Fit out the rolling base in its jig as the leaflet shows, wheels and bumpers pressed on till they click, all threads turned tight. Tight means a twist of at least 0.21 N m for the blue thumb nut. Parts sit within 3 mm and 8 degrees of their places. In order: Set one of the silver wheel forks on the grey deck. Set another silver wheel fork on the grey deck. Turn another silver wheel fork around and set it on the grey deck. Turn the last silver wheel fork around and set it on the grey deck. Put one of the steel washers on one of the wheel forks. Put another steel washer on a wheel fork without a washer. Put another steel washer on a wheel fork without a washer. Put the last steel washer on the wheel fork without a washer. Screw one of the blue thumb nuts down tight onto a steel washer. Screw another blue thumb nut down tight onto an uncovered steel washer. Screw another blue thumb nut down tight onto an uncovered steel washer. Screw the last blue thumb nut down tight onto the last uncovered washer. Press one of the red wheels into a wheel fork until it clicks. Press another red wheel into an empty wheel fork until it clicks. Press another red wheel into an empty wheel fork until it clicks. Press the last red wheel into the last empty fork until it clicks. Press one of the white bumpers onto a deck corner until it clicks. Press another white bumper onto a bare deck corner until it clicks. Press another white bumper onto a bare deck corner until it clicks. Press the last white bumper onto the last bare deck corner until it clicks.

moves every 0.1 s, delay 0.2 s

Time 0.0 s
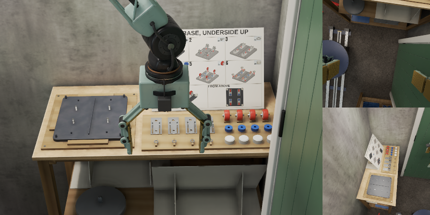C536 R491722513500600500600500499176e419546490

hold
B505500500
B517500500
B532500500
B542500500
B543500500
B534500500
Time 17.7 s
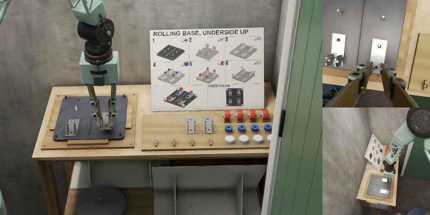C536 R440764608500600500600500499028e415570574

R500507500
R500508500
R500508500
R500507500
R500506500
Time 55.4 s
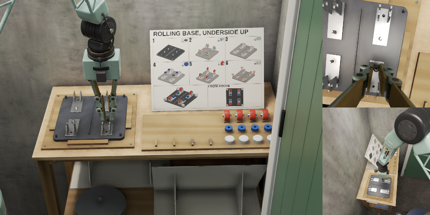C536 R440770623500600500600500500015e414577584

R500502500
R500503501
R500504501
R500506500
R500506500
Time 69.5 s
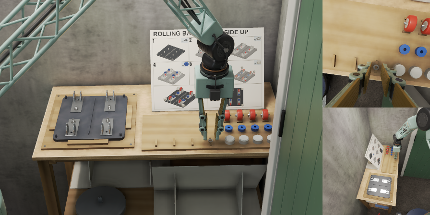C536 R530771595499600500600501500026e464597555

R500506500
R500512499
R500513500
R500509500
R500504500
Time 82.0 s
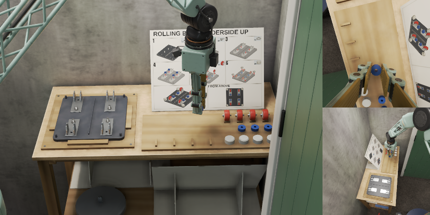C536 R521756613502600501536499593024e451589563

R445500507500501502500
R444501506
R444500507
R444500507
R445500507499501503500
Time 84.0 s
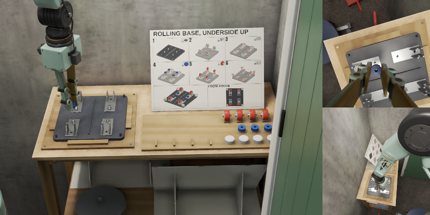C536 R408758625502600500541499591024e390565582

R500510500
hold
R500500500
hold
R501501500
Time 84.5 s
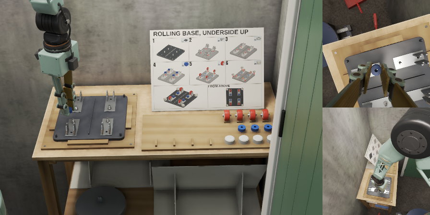C536 R406763625500600500541500591024e390568586

R506506497
R511510495
R510512496
R504510498
R500508500
R500506500
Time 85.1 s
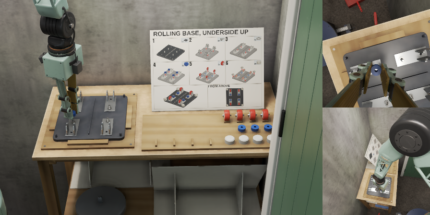C536 R409766624500600500541500591024e393571588

R500505500
R500505500
R500505500
R500504500500503500500
R500502500500517500500
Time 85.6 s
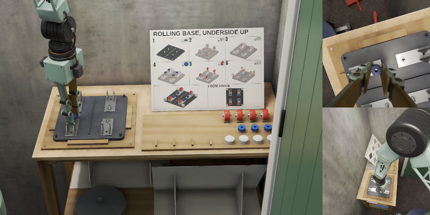C536 R409770624500600500541500591024e394573590

R500501500500532500500
R500501500500540500500
R500501500500541500500
R500501500500541500500
R500501500500542500500
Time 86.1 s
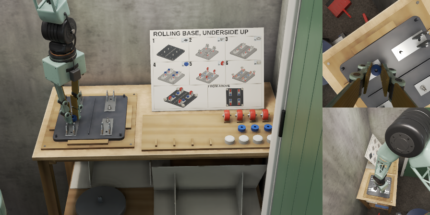C536 R409771624500600500572500569024e395574591

R500501499500542500500
R500501499501541500500
R500501499500541500500
R499501499500542500500
R499501500500542500500
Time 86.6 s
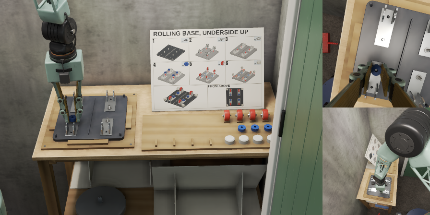C536 R409771624500600500600500501024e395574591

R499501500500542500500
R499501500500541501500
R499501500500541500500
R499501500500541500500
R499501500500542501500
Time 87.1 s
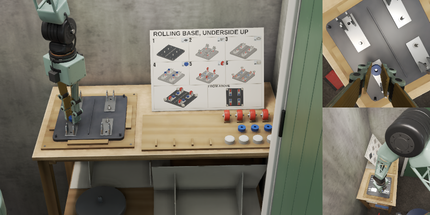C536 R409771624500600500573500431024e395574591

R499501500500542501500
R499501500500542500500
R498501501501541500500
R498501501501541500500
R498501501500541500500
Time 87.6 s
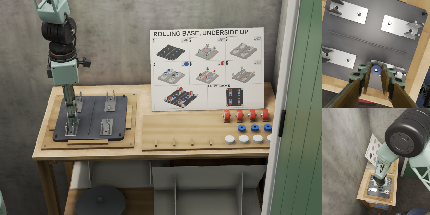C536 R409771624501600500506500400024e395574591

R499501501501542501500
R499501501501542501500
R499501502501541500500
R499501502500541500500
R499501501500542500500
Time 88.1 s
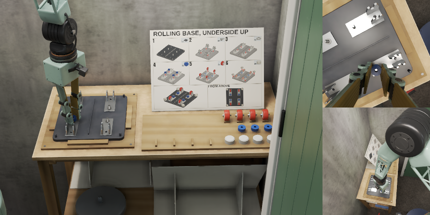C536 R409771623500600500436500423024e395574591

R499501501501542500500
R499501501501541500500
R499501502500541500500
R499500502500535500500
R500500501501519500500
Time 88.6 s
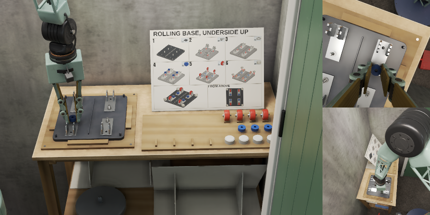C536 R409771624500600500401500488024e395574591

R500500501501506500500
hold
hold
R500500502500500500510
R500501502500500500509
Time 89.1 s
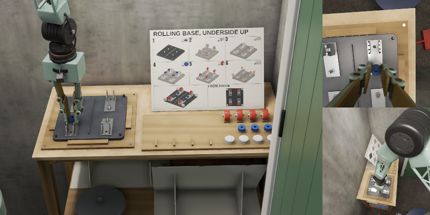C536 R409771624500600500402500521024e395574591

hold
hold
hold
R500499499
R500500499500493500500
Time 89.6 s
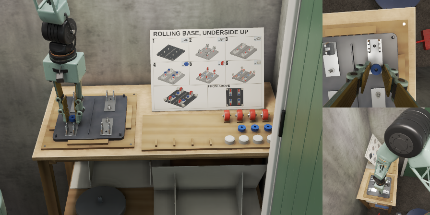C536 R409771624500600500402500521034e395574591

R500500500500478500500
R500500500500465500500
R500500500500459500500
R500500500500459500500
R500500500500459500500
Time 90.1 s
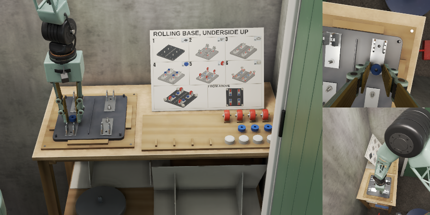C536 R409771624500600500400500501034e395574591

R500500500500459500500
R500500500500459500500
R500500500500459500500
R500500500500459500500
R500500500500459500500
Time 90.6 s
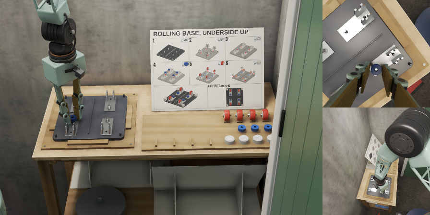C536 R409771624500600500427500432034e395574591

R500500500500459500500
R500500500500459500500
R500500500500459500500
R500500500500459500500
R500500500500459500500
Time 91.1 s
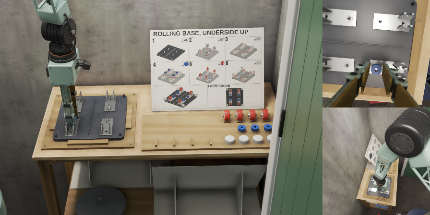C536 R409771624500600500501500400034e395574591

R500500500500459500500
R500500500500459500500
R500500500500459500500
R500500500500459500500
R500500500500459499500
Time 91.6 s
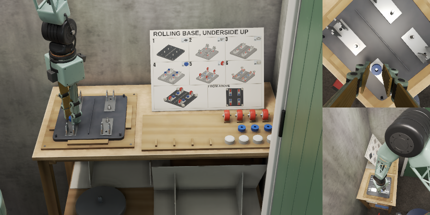C536 R409771624500600500570500428034e395574591

R500500500500459499500
R500500500500459500500
R501500500499459500500
R500500500500459500500
R499500500500459500500
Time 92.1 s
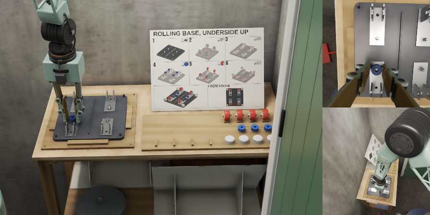C536 R409771624500600500600500495034e395574591

R500500500500459500500
R500500500500459500500
R500500500500459500500
R500500500500459500500
R500500500500459500500
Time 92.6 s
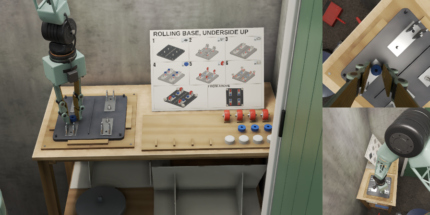C536 R409771624500600500576500565034e395574591

R500500500500459500500
R500500500500459500500
R500500500500459500500
R500500500500459500500
R500500500500460500500
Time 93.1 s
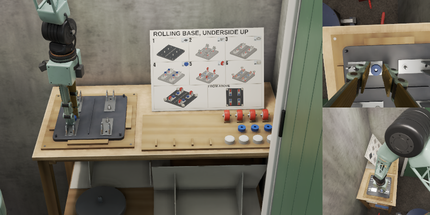C536 R409771624500600500511500599034e395574591

R500500500500461500500
R500500500500474500500
hold
hold
R500500500500501500481
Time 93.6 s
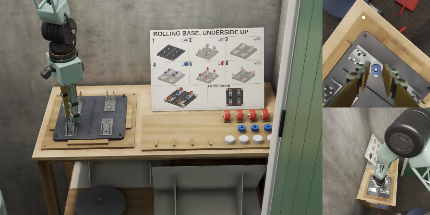C536 R409771624500600500446500584034e395574591

hold
hold
hold
R500500500
hold
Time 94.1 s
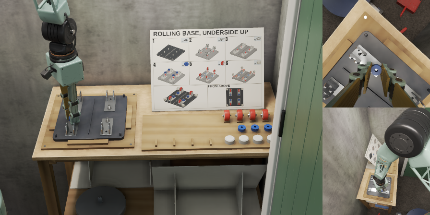C536 R409771624500600500446500584025e395574591

R500500500500502500500
R500500500500515500500
R500500500500530500500
R500500500500539500500
R500500500500541500500
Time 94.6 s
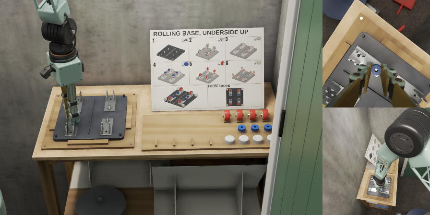C536 R409771624500600500458500591024e395574591

R500500500500541500500
R500500500500542500500
R500500500500541500500
R500500500500541500500
R500500500500541500500
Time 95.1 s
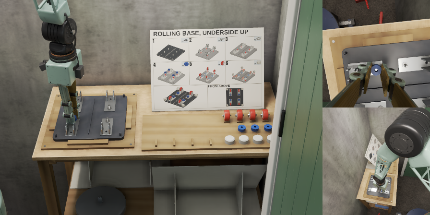C536 R409771624500600500532500595024e395574591

R500500500500541500500
R500500500500541500500
R500500500500541500500
R500500500500541500500
R500500500500542500500
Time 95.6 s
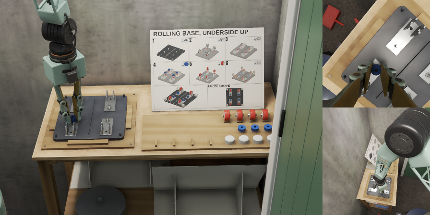C536 R409771624500600500588500548024e395574591

R500500500500541500500
R500500500500541500500
R500500500500541500500
R500500500500541500500
R500500500500541500500
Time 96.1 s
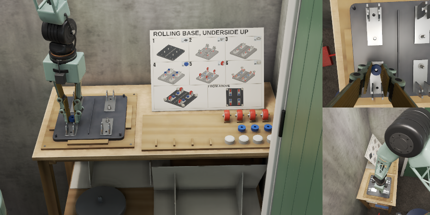C536 R409771624500600500597500474024e395574591

R499500500500541500500
R499500500500541500500
R499500500500541500500
R500500500500541500500
R499500500500541500500
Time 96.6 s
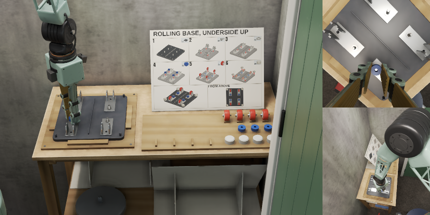C536 R409771624500600500552500415024e395574591

R499500500500541500500
R499500500500541500500
R499500500500541500500
R499500500500541500500
R499500501500541501500
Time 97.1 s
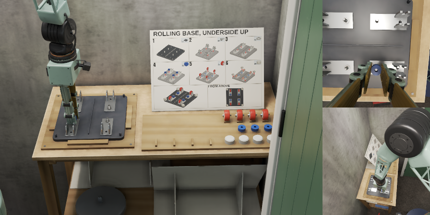C536 R409771624500600500480500402024e395574591

R499500501500541500500
R499500501500541500500
R499500501501541500500
R500500501501541500500
R500500501501541500500
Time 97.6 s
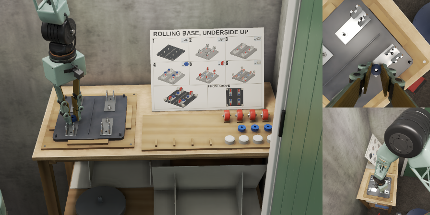C536 R409771624500600500418500443024e395574591

R500500501501541500500
R499500501501541500500
R500500501500532500500
R500500501500515500500
R500500501501504500500
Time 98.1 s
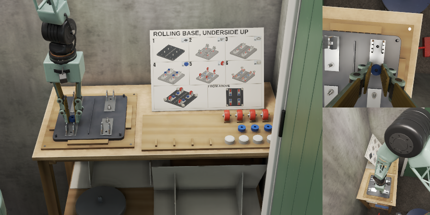C536 R409771624500600500401500513024e395574591

hold
hold
hold
R500500501500499500510
hold
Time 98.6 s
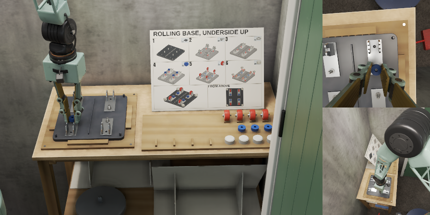C536 R409771624500600500402500521024e395574591

hold
hold
hold
hold
R500500499500491500500
R500500499500475500500
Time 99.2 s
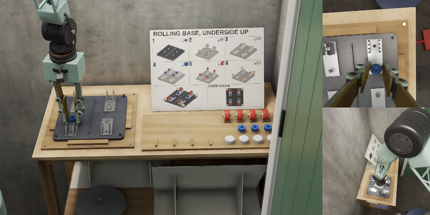C536 R409771624500600500402500521035e395574591

R500500500500463500500
R500500500500459500500
R500500500500459500500
R500500500500458500500
R500500500500459500500
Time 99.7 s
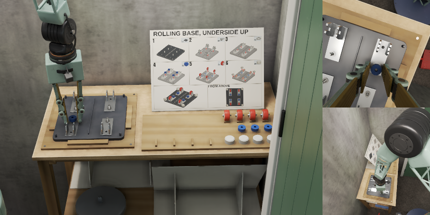C536 R409771624500600500403500475034e395574591

R500500500500459500500
R500500500500459500500
R500500500500459500500
R500500500500459500500
R500500500500459500500
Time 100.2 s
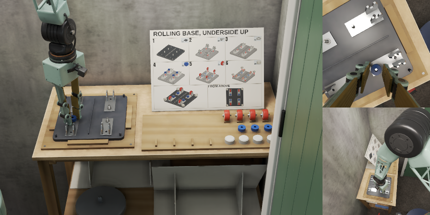C536 R409771624500600500447500415034e395574591

R500500500500459500500
R500500500500459500500
R500500500500459500500
R500500501500459500500
R500500500500459500500
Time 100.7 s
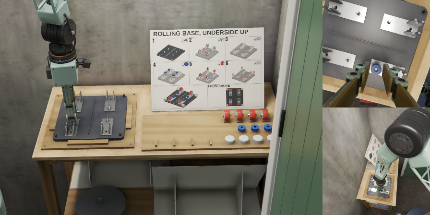C536 R409771624500600500520500402034e395574591

R500500500499459500500
R500500500500459500500
R500500500500459500500
R500500499500459500500
R500500500500459500500
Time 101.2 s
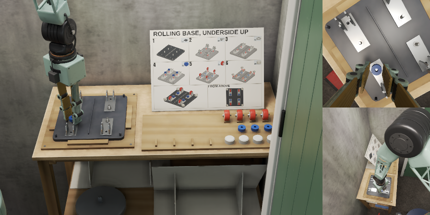C536 R409771624500600500581500442035e395574591

R500500500500459500500
R500500500500459500500
R500500500500459500500
R500500500500459500500
R500500500500459500500
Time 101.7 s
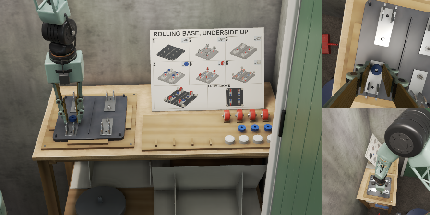C536 R409771624500600500599500514034e395574591

R500500500500459500500
R500500500500459500500
R500500500500459500500
R500500500500460500500
R500500500500459500500
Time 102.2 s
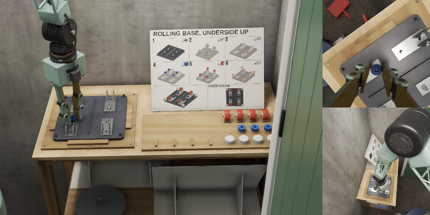C536 R409771624500600500563500578034e395574591

R500500500500459500500
R500500500500459500500
R500500500500459500500
R500500500500459500500
R500500500500463500500
